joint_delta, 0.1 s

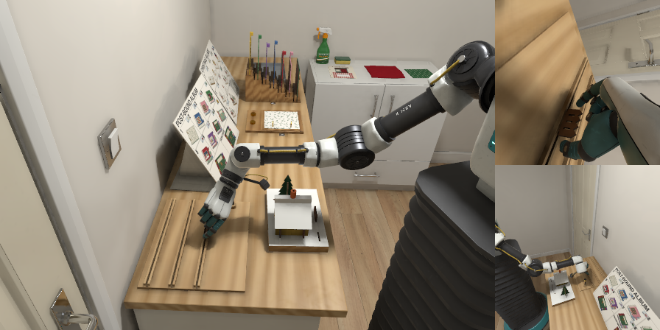R joints 29 24 59 62 -61 -109, 592 -364 42, 54 -14 -83, 28 96 2, 38, tips 15 10 125, 15 84 125, 7 43 74, -10 41 66, -21 39 60. Torso joints 457. Base. Camera 673 425 810, -20 -79 -57, -97 25 0

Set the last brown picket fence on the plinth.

R506497480503507485500t500500500i500500500m500501499r500500500l500500500 B500500500
